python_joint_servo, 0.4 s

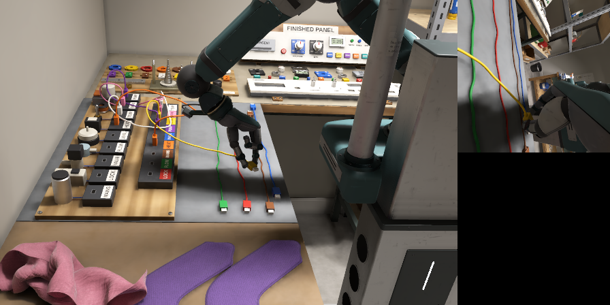R joints -84 42 96 88 137, 87 375 60, -44 -22 -87, 46 -89 0, 6, tips 14 31 125, 16 59 126, 7 45 64. Torso joints 626. Base. Camera -839 521 608, 87 -9 -49, -6 -100 6
arm.servo_j([-1.465, 0.729, 1.679, 1.533, 2.385])
arm.gripper.move(0.006)
arm.move_thumb(0.014, 0.031, 0.125)
arm.move_index(0.016, 0.059, 0.126)
arm.move_middle(0.007, 0.045, 0.064)
torso.move(0.626)
base.move(0.000, 0.000, 0.000)

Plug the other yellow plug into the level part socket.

arm.servo_j([-1.342, 0.782, 1.454, 1.710, 2.385])
arm.gripper.move(0.000)
arm.move_thumb(0.016, 0.041, 0.122)
arm.move_index(0.017, 0.049, 0.123)
arm.move_middle(0.007, 0.044, 0.065)
